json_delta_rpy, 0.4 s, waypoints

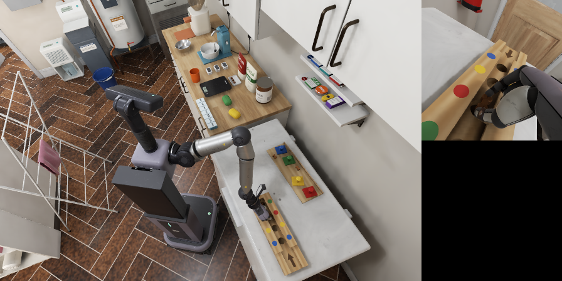R -76 -576 58, 19 -38 -91, -86 -51 3, 13, tips 12 21 104, 12 56 106, 6 38 53, -8 36 47. Base. Camera -449 -487 1267, 54 20 -82, 18 -98 -12

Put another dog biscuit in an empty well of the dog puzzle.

{"arm": {"position": {"x": -0.5, "y": 0.3, "z": -14.0}, "rotation": {"roll": -0.1, "pitch": 0.0, "yaw": -0.1}, "grip": 0.19, "thumb": {"thumb_x": 0.0, "thumb_y": -1.3, "thumb_z": 0.0}, "index": {"index_x": 0.2, "index_y": 2.3, "index_z": 0.0}, "middle": {"middle_x": 0.0, "middle_y": 0.0, "middle_z": -0.5}, "ring": {"ring_x": 0.0, "ring_y": 0.0, "ring_z": -0.5}}}
